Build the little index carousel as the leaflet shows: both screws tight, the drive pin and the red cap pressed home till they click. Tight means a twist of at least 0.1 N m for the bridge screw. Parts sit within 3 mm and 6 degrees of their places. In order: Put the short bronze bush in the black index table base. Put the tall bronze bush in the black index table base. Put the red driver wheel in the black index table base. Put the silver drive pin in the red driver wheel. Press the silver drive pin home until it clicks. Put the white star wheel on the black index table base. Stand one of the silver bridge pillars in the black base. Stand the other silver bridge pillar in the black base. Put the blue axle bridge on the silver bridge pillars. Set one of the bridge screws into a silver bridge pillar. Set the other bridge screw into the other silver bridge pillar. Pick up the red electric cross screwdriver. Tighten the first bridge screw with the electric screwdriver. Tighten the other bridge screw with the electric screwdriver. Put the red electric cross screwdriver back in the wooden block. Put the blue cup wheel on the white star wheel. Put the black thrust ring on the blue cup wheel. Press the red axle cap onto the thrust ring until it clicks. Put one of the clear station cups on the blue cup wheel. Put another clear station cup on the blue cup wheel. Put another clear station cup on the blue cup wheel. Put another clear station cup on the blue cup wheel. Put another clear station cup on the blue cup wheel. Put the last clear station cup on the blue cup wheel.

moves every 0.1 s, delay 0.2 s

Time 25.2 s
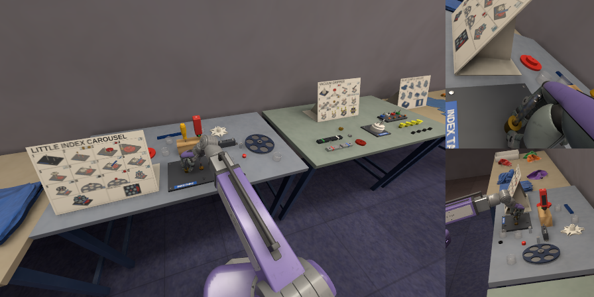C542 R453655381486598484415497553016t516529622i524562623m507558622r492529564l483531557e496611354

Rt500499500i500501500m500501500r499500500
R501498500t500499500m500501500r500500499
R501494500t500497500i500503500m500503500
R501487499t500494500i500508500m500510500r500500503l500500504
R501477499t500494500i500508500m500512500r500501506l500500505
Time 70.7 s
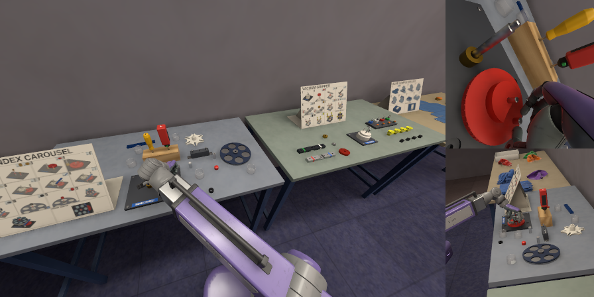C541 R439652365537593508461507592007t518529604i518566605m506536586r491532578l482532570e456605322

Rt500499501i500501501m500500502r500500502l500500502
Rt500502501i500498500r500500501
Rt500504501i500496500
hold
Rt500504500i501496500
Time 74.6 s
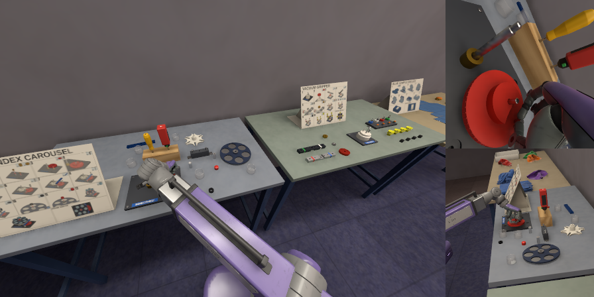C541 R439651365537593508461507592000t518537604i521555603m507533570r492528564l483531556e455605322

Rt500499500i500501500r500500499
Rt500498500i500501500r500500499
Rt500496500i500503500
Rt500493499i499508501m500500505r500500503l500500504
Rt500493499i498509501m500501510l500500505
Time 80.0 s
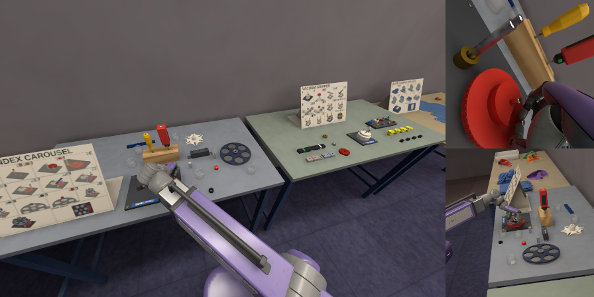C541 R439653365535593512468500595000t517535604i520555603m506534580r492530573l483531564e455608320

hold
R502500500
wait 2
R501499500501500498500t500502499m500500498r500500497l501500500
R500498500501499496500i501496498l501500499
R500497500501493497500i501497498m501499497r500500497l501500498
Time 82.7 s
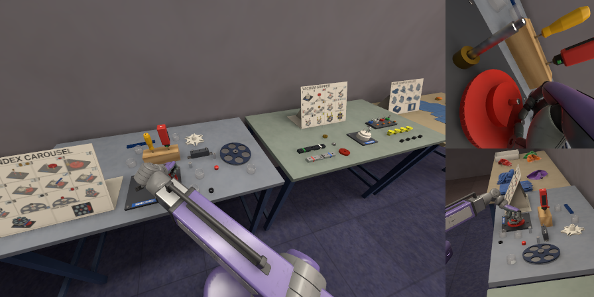C541 R439652365538591513468500595000t518535605i520555603m507533577r492530569l483531562e453607319

Rm500500496r500500496l501500498
hold
hold
Rt499501498i500496497r499500499
R500499499t499500499i500497498m500500503r499500501l501500503
R500498499m500500505r499500503l501500504
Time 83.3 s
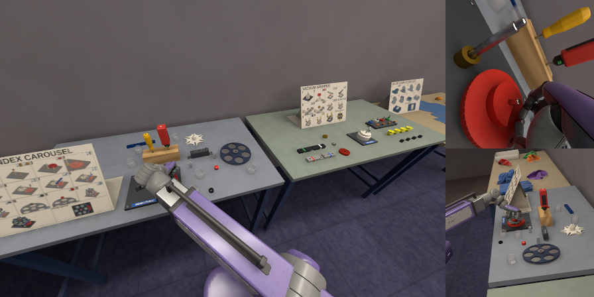C541 R439652365538591513467500594000t518537604i520556604m507533571r493529564l483531557e453607319

R499498499m500501505l501500505
Rm500501504r500500502
hold
hold
R501500499500500502500t500502498i500496498m500500501r499500500l500501502
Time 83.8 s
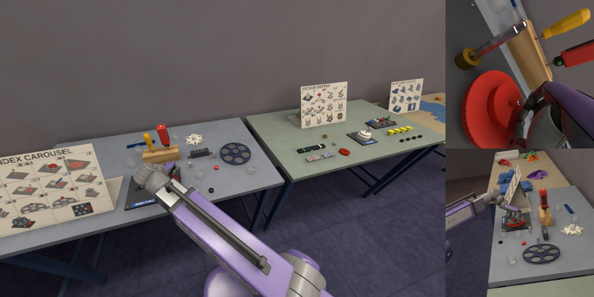C541 R439652365538591513467500594000t517535605i520555603m507533576r492529568l483530561e453607319

R501501499
R501502499499500503500
R501503499
R501502499499500502500
R501501500t500501499i501497498m500500501
R501500500t501500500i500499500m500500501r500500499
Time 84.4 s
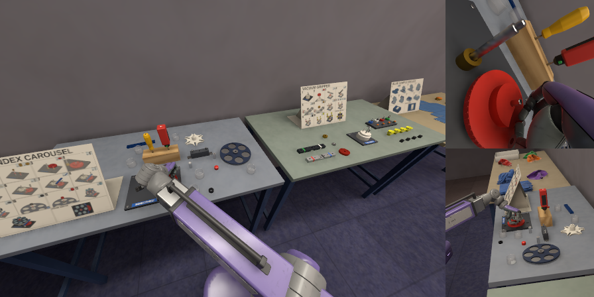C541 R439653365535593512467500594000t517536604i519555603m507533577r492529570l482531563e454608319

Rt500499500i500501500m500500499r500500499l500500499
R501499500m500500499r500500499l500500499
Rt500498500r499500500l500500501
Ri500501500r500500501l500500501
Rt500496500i499503501
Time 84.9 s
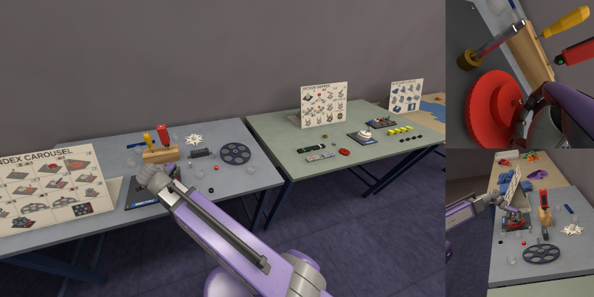C541 R439653364535593512467500594000t517535604i519556603m507533577r492529570l482531562e454607319

Rt500494500i498509502m500501503r500500502l501501502
Rt500493501i498510502r500501503
R501496500t500496500i499509502m500501503r500500504l501501502
R501491500t501500500i499506501m500501503r500501503l500501502
R501484500t500502500m500501503r500501503l500501502
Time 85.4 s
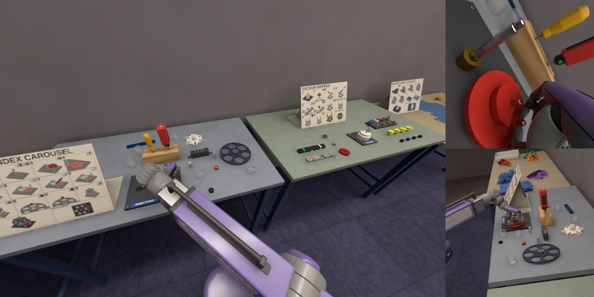C541 R439653365535593512467500594002t517530604i519561604m507534578r491529572l482531564e455607319

R501479500i500499500m499501503r500501503l500500505
R501481500t500501500m499501503l500500504
R501487500m500501503l500500504
hold
R501498500m500501502
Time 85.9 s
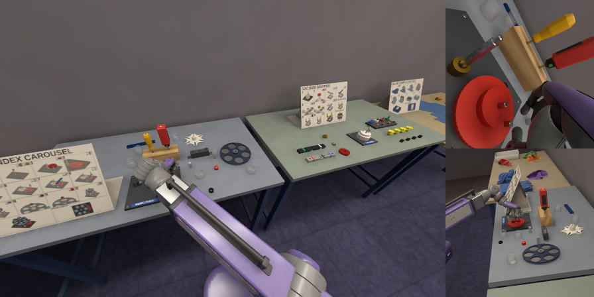C541 R439645365535593512467500594007t517529604i518567605m506535583r491531577l482532569e454601319

Rm500500502
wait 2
Rt500499501i500502502m500501501
Rt500494506i499509509m499506511
Rt500481515i500522514m497524528
Rt500470516i503531511m499544533
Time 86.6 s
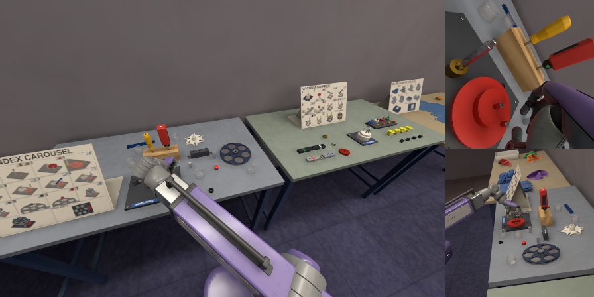C541 R439644365535593512467500594008t518529605i518567607m507536587r492531578l482532570e454600319

Rt499470511i506527505m500555524
Rt500478504m502545510
Rt500488500i504506499m502528501
hold
Rt497498500
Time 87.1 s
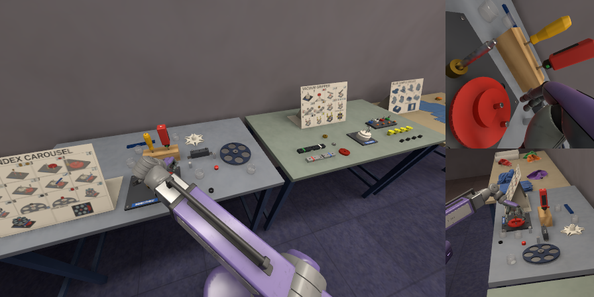C541 R439644365535593512467500594092t518493622i523603619m506597624r492531578l482532570e454600319

R501497500t497501500i500499500m500501500
R501494500m500499500
R503488504t499504500i500497501m500497500
R507480511500499501500t500504501i500499501l501500500
R513480522499497503500t500501500i500501500m500499500l500500501
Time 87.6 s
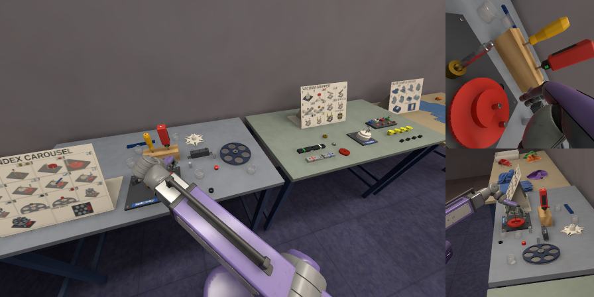C541 R439642365535593512467500594093t515491622i524602619m506604623r492531578l482532570e454599319

R519488536498495505500t500503500i500498501m500496500
R524495546498494506500i500496501m500494500
R525498549498494506500t500503499
R524498550498493506500t500503500i500497501m500495500
R522499551498493506500t500504500m500496500
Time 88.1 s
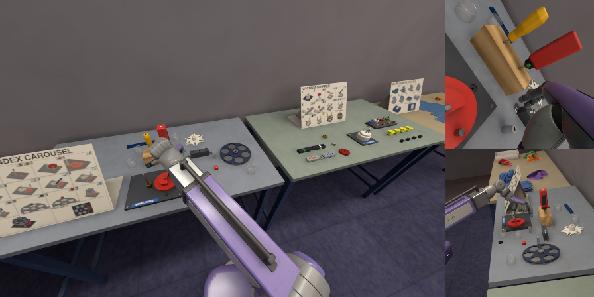C541 R447636381527596511460501592087t515496622i524599621m506598623r492531578l481532571e463593332

R519499552498493506500t500505500i500496501m500495500
R514499553498493506500m500496500
R509498555498493507500t500504500i500494501m500495500
R504499555497493507500t500504500i500493501m500496500
R500499555497493506500t500504500i500491501m500495500
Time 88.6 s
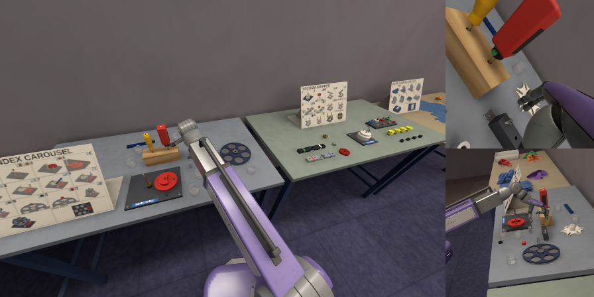C541 R455636408516598508449501586076t515502622i524594622m506591623r492531578l481532571e476592358

R495499554497494506500t500504500m500495500
R492499554497494506500t500506500i500494500m500495500
R490499553497493506500t500503500m500496500
R491503549497494505500t500505500i500495500m500495500
R492511541498495504500t500503500m500496500
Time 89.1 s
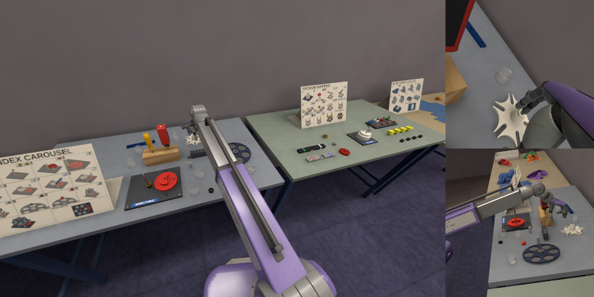C541 R452636436505600503439501579060t515508622i524583623m506584623r492531578l481532571e480590389

R495517528499497503500t500504500i500496500m500496500
R497517513500498502500t500504500i500498500
R500512503t500504500
Rt500502500
R501500499t500504499i500497500m500497499r500500499l501500499
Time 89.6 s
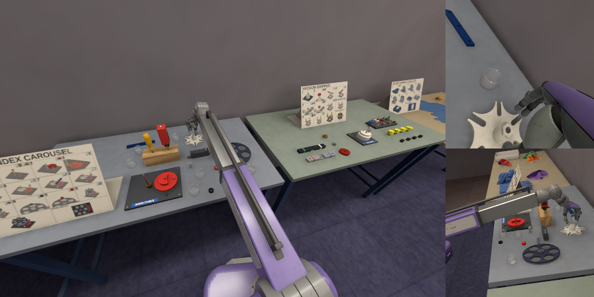C541 R449643451500600500434500575049t515514622i524578623m506579623r492531578l481532571e479595410

Rt499500500i500500501m500499500r500501500l501501500
Ri500499500
Rt500500501i500501500m500501501
Rt500501500m500501500
R501498499r500499500
hold
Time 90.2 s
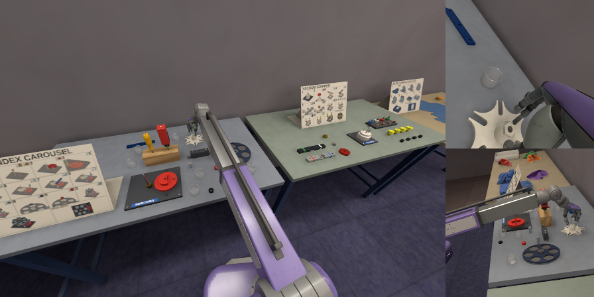C541 R449644451500600500434500575046t515516622i524577623m506577623r492532578l482533570e480597410

R500498499
hold
R501498499
hold
R501499499
R501503498
R502507498500501501500t500501500i500499500m500499500
R502513498t500504500i500497500m500498500r500500499
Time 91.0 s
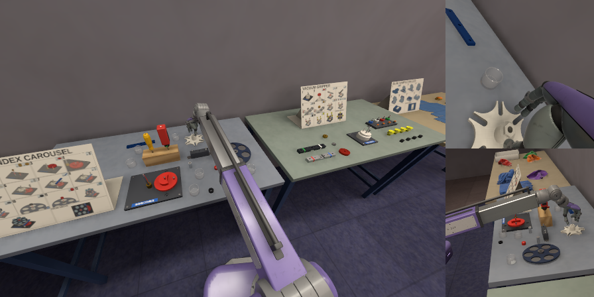C541 R449644451500600500434500575045t515517622i524577623m506578623r492531579l482533570e479596410

R502517498t500501500i500498500m500499500
R501515498t500504500i500495500m500496500
R501509499t500504500i500494500m500496500
R501504499i500494500m500496500
Rt500504500i500493500m500496500
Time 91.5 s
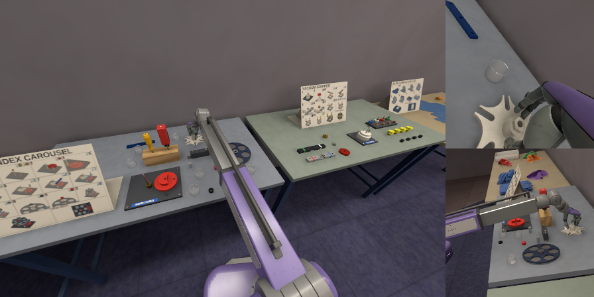C541 R449651451499600500435500576039t515520622i524574623m506575623r492531578l482533570e480603409

R501500499t500504500i500493500m500496500
Rt500504500i500493499m500496500
Rt500505500i500498500m500496500
Rt500499500m500496501
Rm500496501
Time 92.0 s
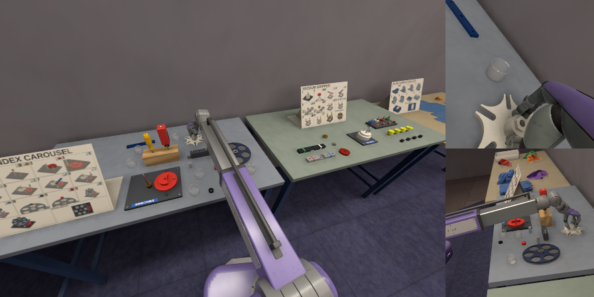C541 R449652451499600500435500576027t515525622i524565623m506569623r492531578l482533570e480604409

Rt500506498i499496499m500499499
Rt501512497i499494499m500498498r500499496l501499497
Rl501499496
Rm500497499r500499496
Ri499494499m500496499r500499496l501499496
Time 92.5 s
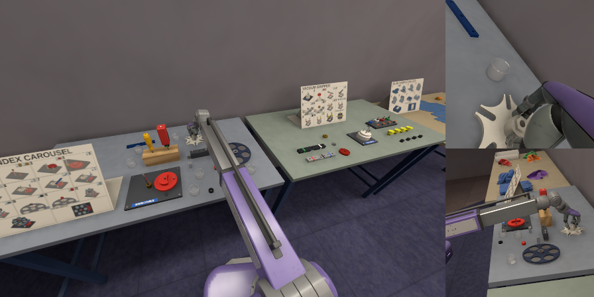C541 R449652451499600500435500576026t515526622i524565623m506568623r492531577l482532569e480604409

Rr500499496l501500496
R501495499r500499496
R501489499t501511498r500499496l501500496
R502477497t501511497m500496498r500499496l501500496
R502463493r500499496
R503457482t501512497i499494499m500495499r500499496l500500497
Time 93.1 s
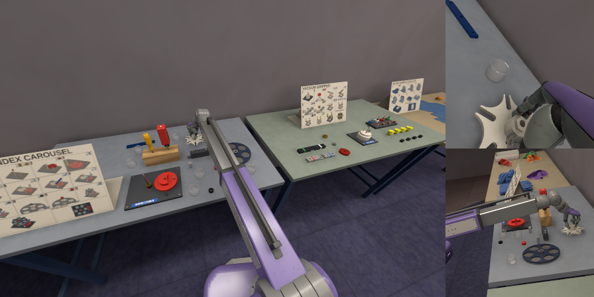C541 R449650451499600500435500576025t515526622i524564623m506568623r492529571l483531562e480603409

R504458468t501513496i499493498m500494498r500500496
R506467456
R507478449r500500497
R508487445r500500497
R507490443499499499500
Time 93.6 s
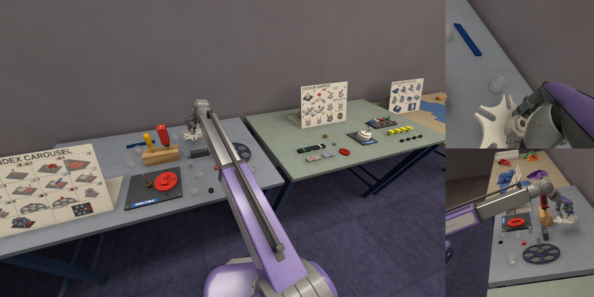C541 R451632439499600500435499576025t515526622i524564623m506567623r492528566l483531557e482587397

R505490442
R501491442
R496491443
R489490444
R482489446
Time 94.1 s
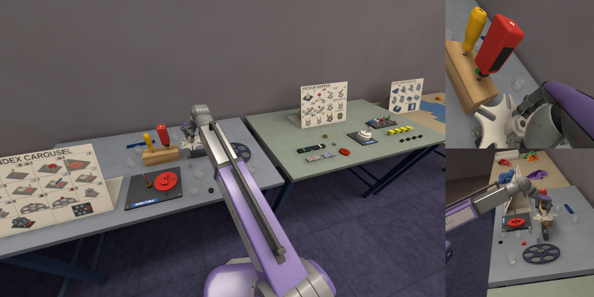C541 R453626410500600500434500575025t515526622i524564623m507567622r492528564l483531557e485583370

R476490449
R470490453
R465491456t502513497i499493499l501500500
R461491460
R458490463500499501500
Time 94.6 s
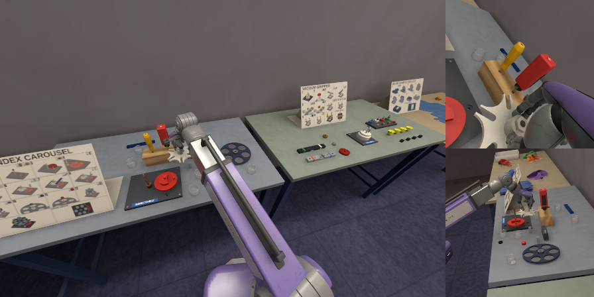C541 R443622384500600500434500575025t515526622i524564623m507567622r492528564l483531557e478580346

R456490465
R456491465
R458496468
R463504471
R474511479
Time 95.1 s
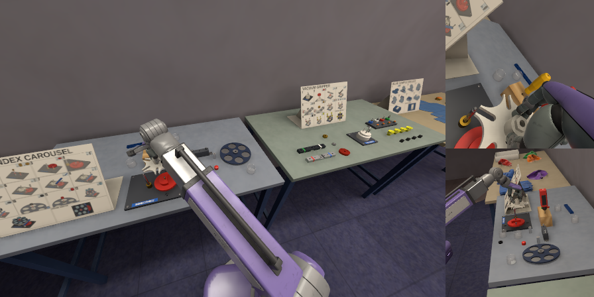C541 R421618364500600501434500575025t515526622i524565623m507567622r492528564l483531556e460577330

R487514489
R497510497
R501505500
hold
R501499500
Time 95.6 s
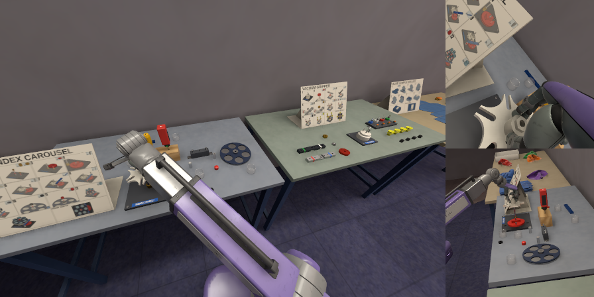C541 R410622355500600500434500575025t515526622i524565623m507567622r492528564l483531556e451580323

hold
hold
R500501500499500501500
R499503500498501501500
R499504501
R500504500
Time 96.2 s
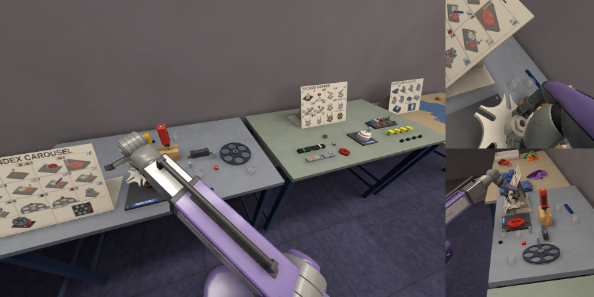C541 R409624355499600499434500575025t515526622i524565623m507567622r492528564l483531556e451581323

R501504500
R501504500
R501505500
R501505500
R501503499
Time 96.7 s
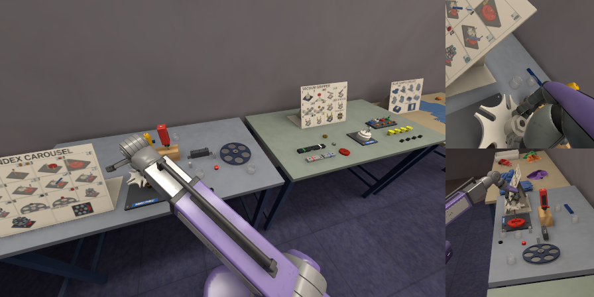C541 R409626355499600498434501575025t515526622i524565623m507567622r492528564l483531556e450583324

hold
hold
hold
R501504500
R501511500
R501519500
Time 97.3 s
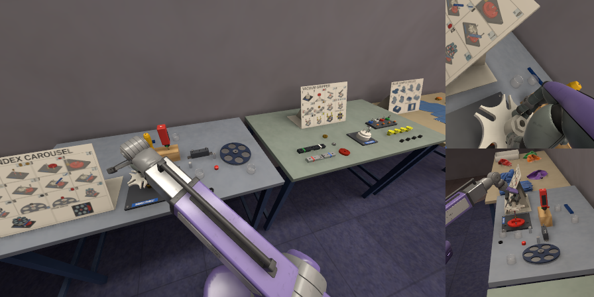C541 R409628355499600498434501575025t515526622i524565623m507567622r492528564l483531556e450585323

R501523500
R501521500t503513496m499494498r499501499
R501515500
R501507500
hold
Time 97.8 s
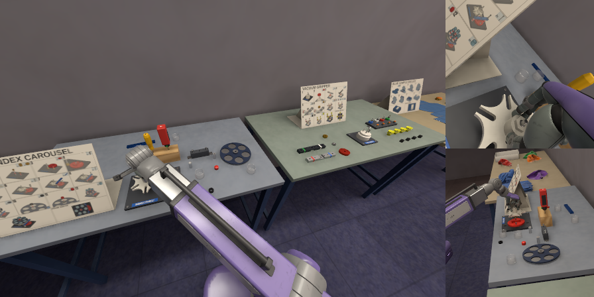C541 R409638355499600498434501575025t515526622i524565623m506567622r492528564l483531556e451593323

R501499500
hold
Rt500513496m500495498
hold
hold
R501499500
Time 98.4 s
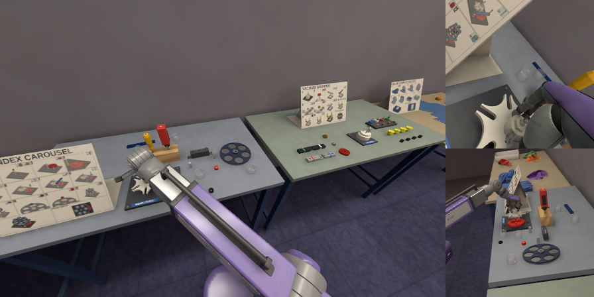C541 R409640355499600498434501575024t516526622i524565623m506567622r492529564l483531556e451595323

hold
hold
R501501501500499501500
R501503501500498501500
R501504500500498500500
R501505500
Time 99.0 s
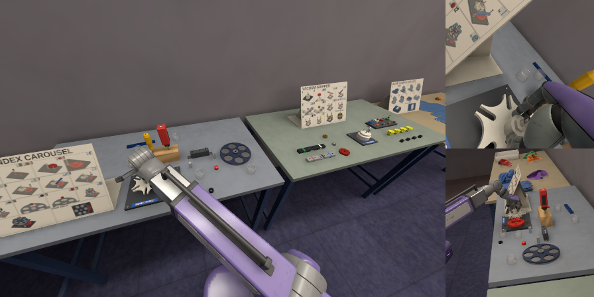C541 R409640356498600498434500575025t516526622i524564623m506567622r492529564l483531556e451595324

hold
hold
hold
R501502500
R501504500
R501503500t500513497
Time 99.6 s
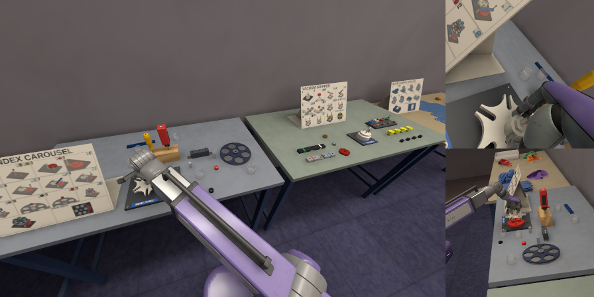C541 R409642355499600498433500574025t516526622i524564623m506567622r492529564l483531556e451597324

hold
hold
R501500500t500510497i499495499m500496499r500500499
Rt500503499i500498500m500499500
R501500500t500499500i500501500m500501500r499500500l499500500
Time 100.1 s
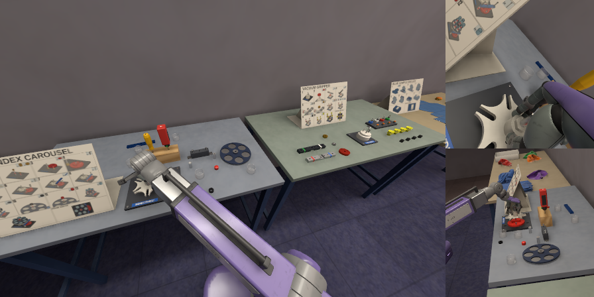C541 R409644355499600498433500574025t515526622i524564623m506567622r492529564l483531556e451598324

Rr499500500l499500500
Rt500499500i500501500m500501500r500501500l501500500
R501499500i500501500m500501500r501500500l501500500
R501493500t500497500i500503500m500503500
R501486500t500494500i500508500m500507500r500500503l500500502
R501482500t500493499i500510499m500508500r499501507l500500508
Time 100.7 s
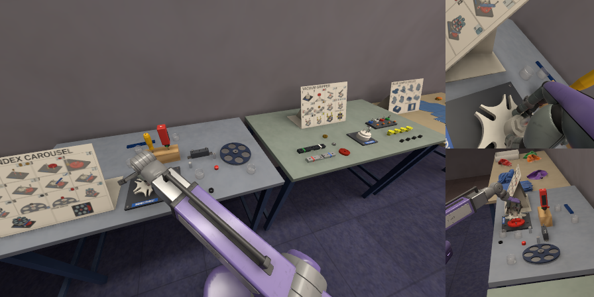C541 R409644355499600498433500574029t516524622i524567623m506569623r492529564l483531556e451598324

R501484499t500496499i500508499r499501506l500500510
R501490499t500499500m500502501l500501510
Ri500501500r500500505
Rm500499500r500500504l500501506
Rr500501503l500501504
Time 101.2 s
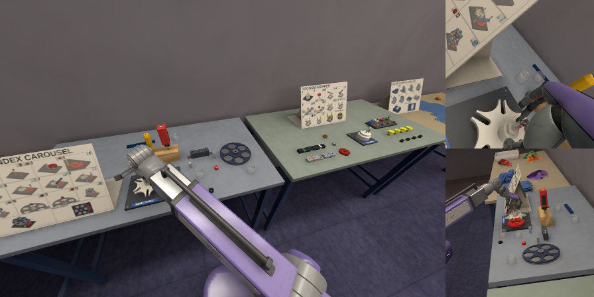C541 R409637355499600498433500574044t515518622i524577623m506577623r492530572l482531566e451593324

Rr500501502
R501496500
R501490500r500501501
R503478500t500501500i500499500
R507465501
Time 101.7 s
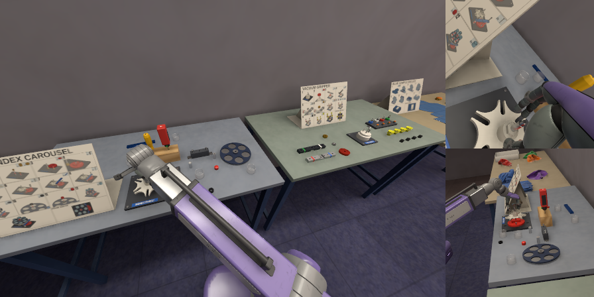C541 R409636355499600498433500574043t515518622i524577623m506576623r492531577l482532570e451592324

R517458503500499500500t500502500
R529460505500497500500t500506499i499498500m500497500r500499498l501500499
R536471505500497500500t500501500i500499500m500499500r499500500l500500501
R537484505500497500500t500503499i500498500m500498500r499500500l501500500
R538494508500497499500t499499500i500499500l500500501
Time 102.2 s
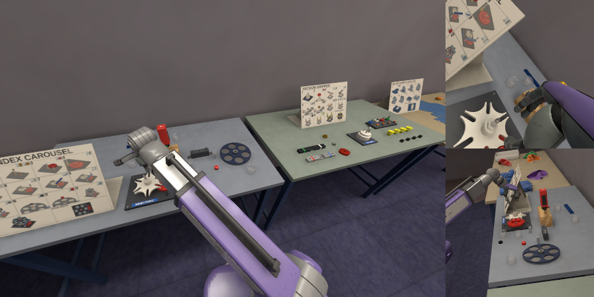C541 R417619357498600499431500572038t516522622i523575623m506575623r492531577l482532570e457579325

R541499513500496499500
R543500521500495499500t499500500
R544499530501495500500
R537499534501495500500t500501500
R528500533500496499500t501506499i500498500m500497499r500499498l501500499
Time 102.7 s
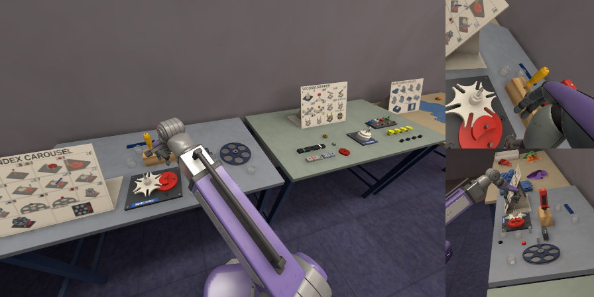C541 R438617364499600499426500567037t515522622i523574623m506574623r491531578l481532570e475576330

R520503533500497499500t501500500i500501500m501500500r501500500l501501500
R518510535501497500500t501504500i500498500m500498500r500500499l501500500
R517522533501497500500t500498501i500499500m500500501r500500501
R514536528501498500500t500501500i500499500m500499500r500500499
R510545519t500506499i500497500m500497500r500499497l501500498
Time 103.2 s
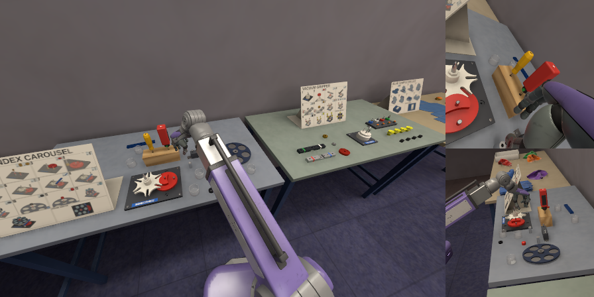C541 R450620383499600499421500562032t516525621i523573623m506572623r491531578l482532570e486578347

R506547511501499500500t500499500i500499500m500499500r500500499l500501501
R503540504r500500501
R502528500
R502515499
R501505499
